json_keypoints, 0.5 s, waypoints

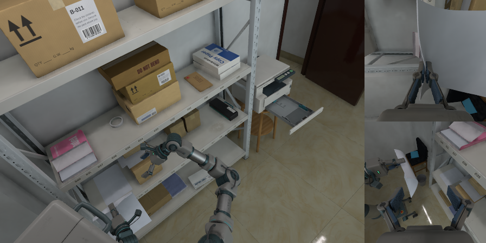R 505 -195 671, 34 74 -58, 91 -42 0, 96. L 480 18 575, 99 0 -13, -13 -2 -99, 2. Base. Camera -180 -130 1581, 63 -30 -72, -57 -81 -16
{"right": {"points": [464.3, -284.4, 740.1, 452.8, -171.2, 670.8, 558.0, -219.8, 670.8]}, "left": {"points": [360.8, 19.0, 590.2, 478.4, 18.3, 564.2, 481.2, 18.7, 585.8]}, "base": [0.0, 0.0, 0.000]}

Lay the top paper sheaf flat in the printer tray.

{"right": {"points": [465.6, -284.6, 739.7, 453.9, -171.3, 670.5, 559.2, -219.8, 670.4]}, "left": {"points": [362.9, 18.8, 589.7, 480.6, 18.2, 564.4, 483.2, 18.6, 584.6]}, "base": [5.6, -118.2, -0.003]}
